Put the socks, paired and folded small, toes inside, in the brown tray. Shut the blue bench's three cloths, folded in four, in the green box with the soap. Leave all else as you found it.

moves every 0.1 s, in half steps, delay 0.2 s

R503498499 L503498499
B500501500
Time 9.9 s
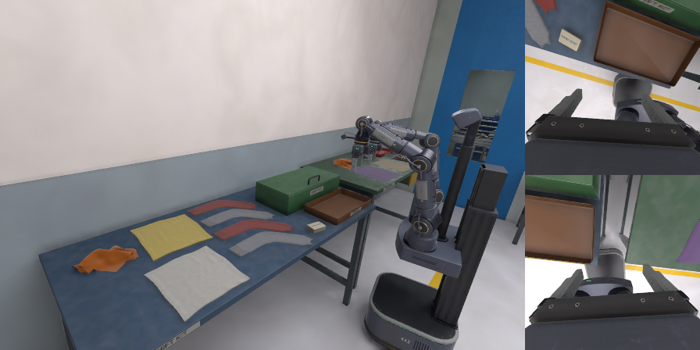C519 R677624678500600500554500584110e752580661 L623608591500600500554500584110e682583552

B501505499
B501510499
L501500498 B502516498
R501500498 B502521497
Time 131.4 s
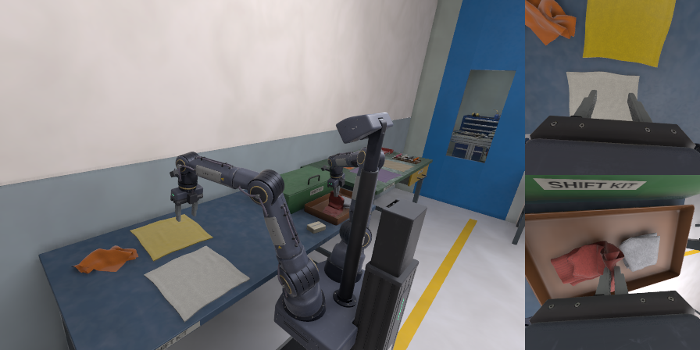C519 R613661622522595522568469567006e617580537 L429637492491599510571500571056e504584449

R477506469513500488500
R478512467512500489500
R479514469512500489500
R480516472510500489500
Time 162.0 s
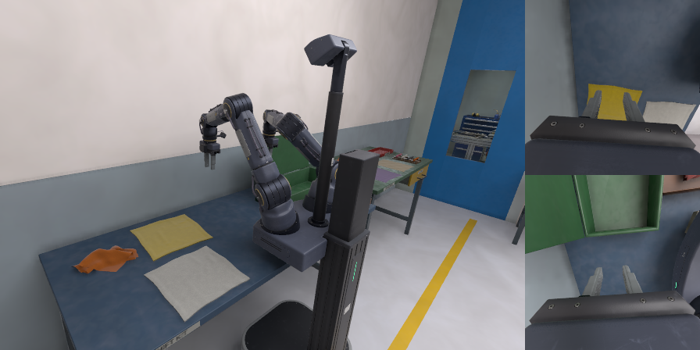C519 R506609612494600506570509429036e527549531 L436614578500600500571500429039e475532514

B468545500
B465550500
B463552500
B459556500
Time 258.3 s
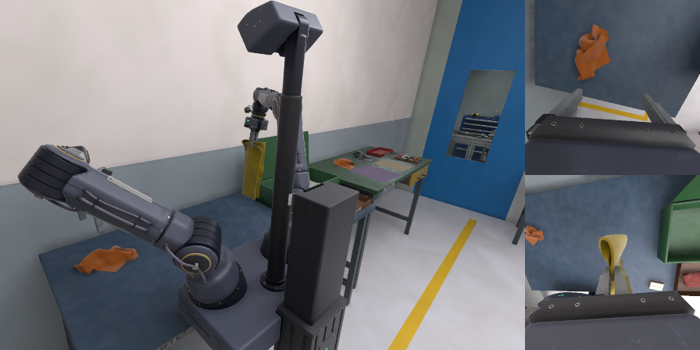C519 R488582575484599496569514571006e520527502 L362627453505600507582500443110e397554381

hold
hold
hold
hold
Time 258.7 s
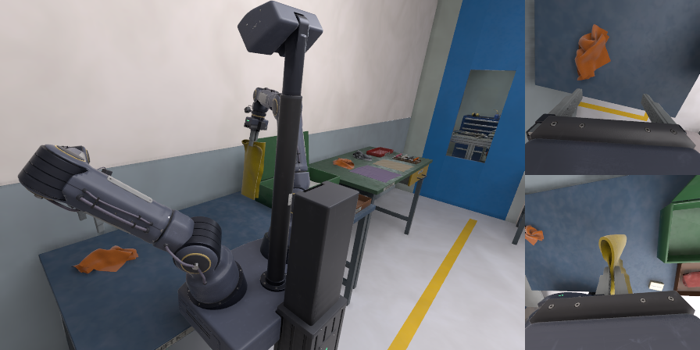C519 R488582575484599496569514571006e520527502 L362627453505600507582500443110e397554381

hold
hold
hold
hold
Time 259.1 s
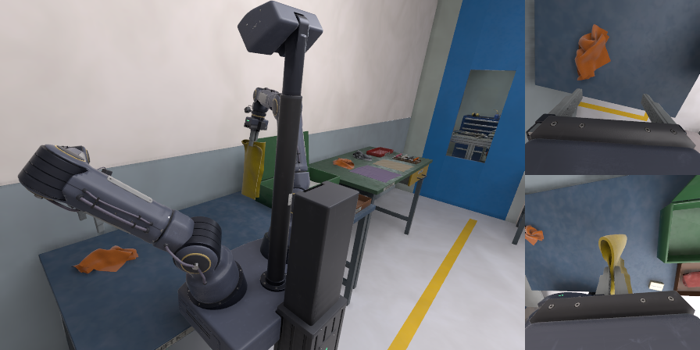C519 R488582575484599496569514571006e520527502 L362627453505600507582500443110e397554381

hold
hold
hold
hold
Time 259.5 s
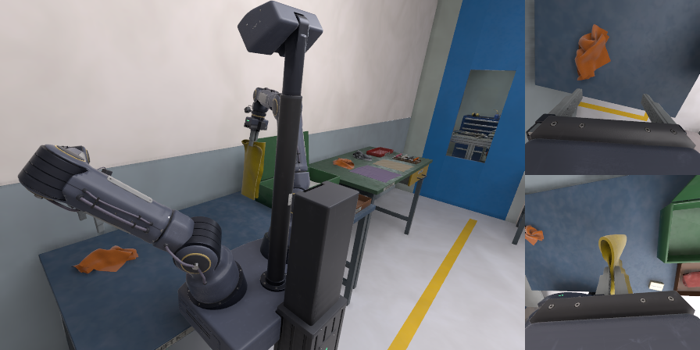C519 R488582575484599496569514571006e520527502 L362627453505600507582500443110e397554381

hold
hold
hold
hold
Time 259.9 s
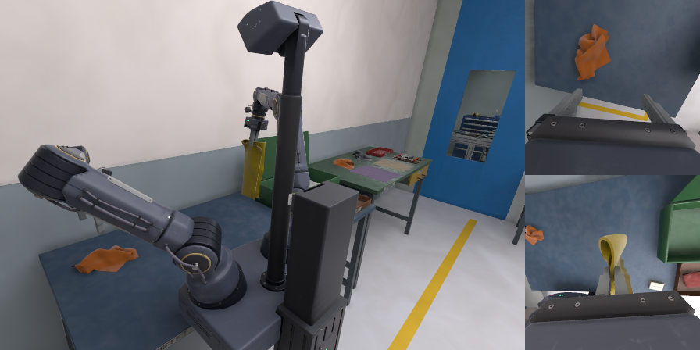C519 R488582575484599496569514571006e520527502 L362627453505600507582500443110e397554381

hold
hold
hold
hold
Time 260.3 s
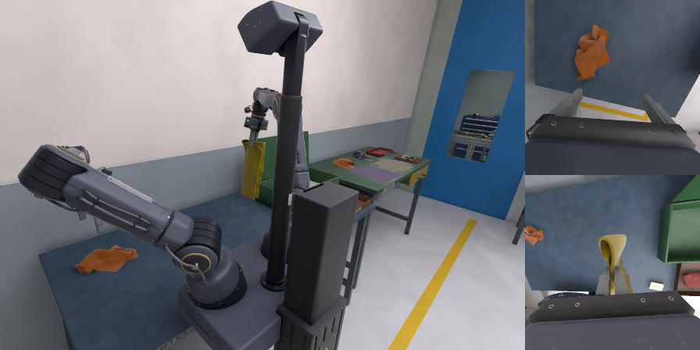C519 R488582575484599496569514571006e520527502 L362627453505600507582500443110e397554381

hold
hold
hold
hold
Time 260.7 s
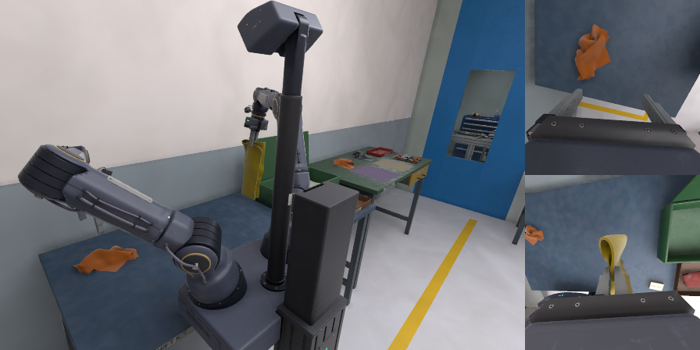C519 R488582575484599496569514571006e520527502 L362627453505600507582500443110e397554381

hold
hold
hold
hold
hold
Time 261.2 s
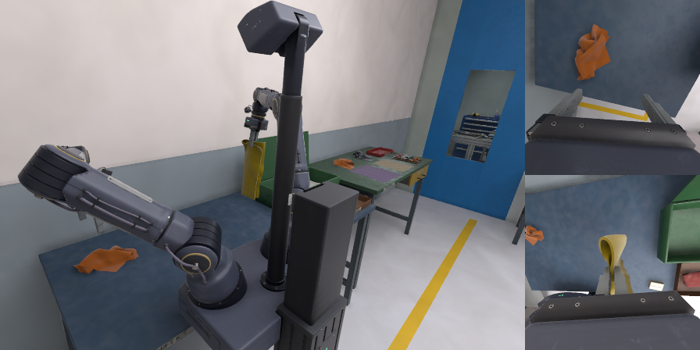C519 R488582575484599496569514571006e520527502 L362627453505600507582500443110e397554381

hold
hold
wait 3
B500498500
B501492500
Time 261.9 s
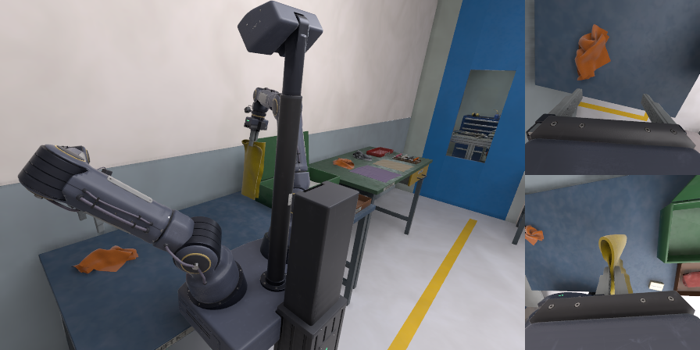C519 R488582575484599496569514571006e520527502 L362627453505600507582500443110e397554381

L503498499 B503482500
B505470500
B506460500
B507451500
